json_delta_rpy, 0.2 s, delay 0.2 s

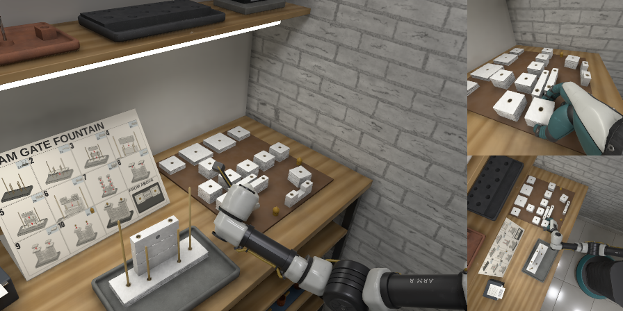R 627 -502 839, 52 -26 -81, -45 -89 0, 52, tips 15 14 124, 24 81 125, 7 81 125, -10 40 65, -21 39 59. Base. Camera 401 302 1575, 22 -80 -56, -95 -31 6

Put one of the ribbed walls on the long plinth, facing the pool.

{"arm": {"position": {"x": 0.2, "y": 0.1, "z": 3.8}, "grip": 0.36, "thumb": {"thumb_x": -0.2, "thumb_y": 2.8, "thumb_z": 0.0}, "index": {"index_x": -0.3, "index_y": -2.8, "index_z": -0.2}, "middle": {"middle_x": 0.8, "middle_y": -2.0, "middle_z": -0.6}, "ring": {"ring_x": 0.0, "ring_y": 0.0, "ring_z": -1.2}, "little": {"little_x": 0.0, "little_y": 1.0, "little_z": -0.8}}}
